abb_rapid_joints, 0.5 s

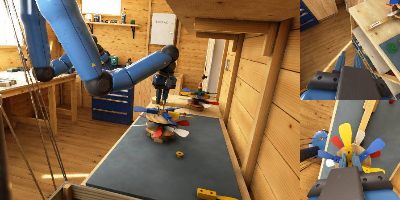R joints -2 19 97 14 -111 -66, 549 -150 178, 7 23 -97, 96 -28 0, 19. L joints 20 -2 129 0 -84 -15, 504 370 255, 64 23 -73, 15 -97 -18, 30. Torso joints 836. Base. Camera 16 -865 432, 53 80 -27, 84 -53 8
T_ROB_R: MoveAbsJ [-1.9,19.0,97.1,14.0,-111.1,-66.4], vmax, fine, tool0;
T_ROB_R: g_MoveTo 18.7;
T_ROB_L: MoveAbsJ [20.2,-2.0,129.2,0.3,-84.4,-15.3], vmax, fine, tool0;
T_ROB_L: g_MoveTo 29.7;
Set_torso [836.0];
Set_base [0.0,0.0,0.0];

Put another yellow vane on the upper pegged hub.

T_ROB_R: MoveAbsJ [-1.9,18.4,96.1,13.9,-109.6,-67.3], vmax, fine, tool0;
T_ROB_R: g_MoveTo 0.0;
